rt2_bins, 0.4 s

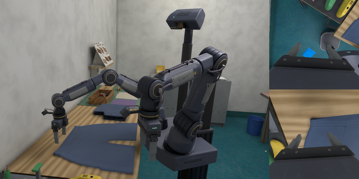R 650 -174 118, 0 0 -100, -39 -92 0, 93. L 360 396 323, 0 0 -100, -8 -100 0, 93. Base. Camera 634 986 716, -33 -90 -26, -94 34 4

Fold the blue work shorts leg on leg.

0 131 127 119 128 127 128 53 122 79 84 128 128 115 53 128 128 128
